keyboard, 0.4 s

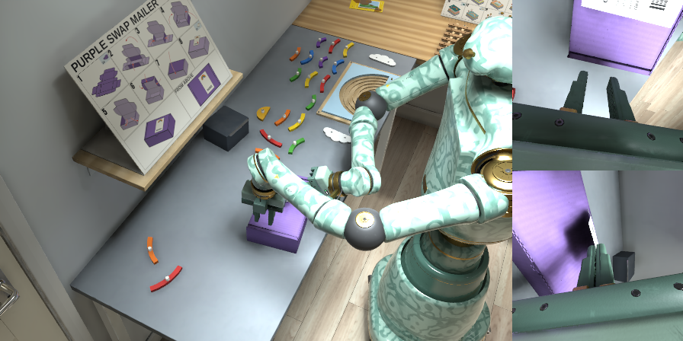R 101 1133 948, -83 49 27, -47 -87 15, 0. L 12 1137 851, 0 100 0, 95 0 -31, 28. Base. Camera 1272, -1 74 67, 100 1 0

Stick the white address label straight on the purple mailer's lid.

R> d15 f35 s4 x1 L> d22 f17 w73
